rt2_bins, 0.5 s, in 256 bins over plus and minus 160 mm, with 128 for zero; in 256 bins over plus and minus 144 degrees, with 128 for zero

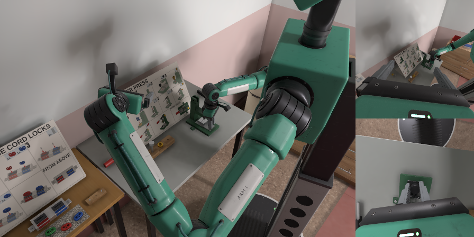R 381 -179 42, -11 0 -99, 1 100 0, 24. L 500 330 570, 26 -88 -39, -97 -24 -10, 110. Base. Camera 96 883 1081, 30 -67 -68, -91 -42 1

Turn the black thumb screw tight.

0 130 131 128 128 128 78 219 128 128 128 128 128 128 0 128 128 128
